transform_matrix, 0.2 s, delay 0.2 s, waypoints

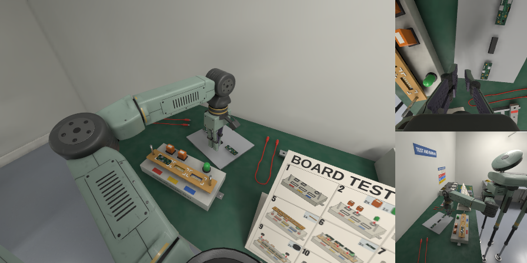R 660 136 93, -3 -4 -100, 92 -40 -1, 15. Base. Head 23 41. Camera 233 33 534, 69 29 -66, 39 -92 0
matrix: 0.400 0.916 -0.031 0.660 0.915 -0.401 -0.042 0.136 -0.051 -0.011 -0.999 0.093; gripper: 0.015
base: 0.000 0.000 0.000
head: 0.400 0.720

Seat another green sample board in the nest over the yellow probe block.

matrix: 0.460 0.888 -0.024 0.691 0.886 -0.461 -0.046 0.100 -0.052 0.000 -0.999 0.078
base: -0.001 0.000 0.000
head: 0.392 0.721
